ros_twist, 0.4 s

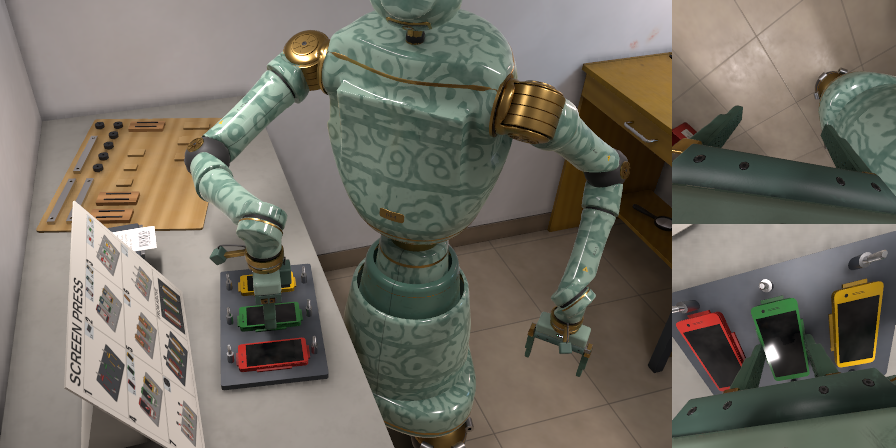R 516 -88 834, 1 0 -100, -80 -60 -1, 54. L 83 406 527, 1 0 -100, 0 -100 0, 110. Base. Camera 1240 459 1744, -69 -38 -61, -48 87 0

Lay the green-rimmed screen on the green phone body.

right_twist: {linear: {x: -0.002, y: 0.002, z: -0.007}, angular: {x: 0.00, y: 0.00, z: 0.00}}
right_gripper: {position: 0.069}
left_twist: {linear: {x: 0.000, y: 0.000, z: 0.000}, angular: {x: 0.00, y: 0.00, z: 0.00}}
left_gripper: {position: 0.110}
cmd_vel: {linear: {x: 0.000, y: 0.000}, angular: {z: 0.000}}
